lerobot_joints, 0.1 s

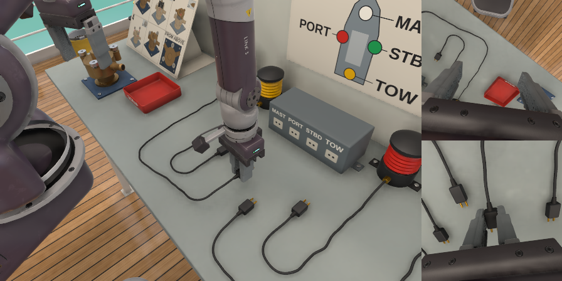R joints 17 50 39 86 0 4 11, 382 -290 935, 0 0 -100, 46 89 0, 21. L joints -28 18 13 119 0 30 28, 349 37 1188, 0 0 -100, 0 100 0, 94. Torso joints 936. Base. Camera -13 -471 1459, 61 39 -69, 46 -88 -10
{"right_j1.pos": 17.4, "right_j2.pos": 50.5, "right_j3.pos": 39.1, "right_j4.pos": 86.4, "right_j5.pos": -0.3, "right_j6.pos": 3.8, "right_j7.pos": 10.5, "right_grip.pos": 22, "left_j1.pos": -27.7, "left_j2.pos": 17.8, "left_j3.pos": 12.9, "left_j4.pos": 119.4, "left_j5.pos": 0.0, "left_j6.pos": 30.0, "left_j7.pos": 27.7, "left_grip.pos": 100, "t1.pos": 936.2, "forward.pos": 0.0, "left.pos": 0.0, "turn_left.pos": 0.0}

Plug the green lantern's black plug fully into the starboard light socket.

{"right_j1.pos": 18.9, "right_j2.pos": 48.4, "right_j3.pos": 34.6, "right_j4.pos": 84.5, "right_j5.pos": 1.2, "right_j6.pos": 12.6, "right_j7.pos": 7.0, "right_grip.pos": 0, "left_j1.pos": -27.7, "left_j2.pos": 17.9, "left_j3.pos": 12.9, "left_j4.pos": 119.3, "left_j5.pos": 0.0, "left_j6.pos": 30.0, "left_j7.pos": 27.7, "left_grip.pos": 100, "t1.pos": 936.2, "forward.pos": 0.1, "left.pos": 0.0, "turn_left.pos": 0.0}
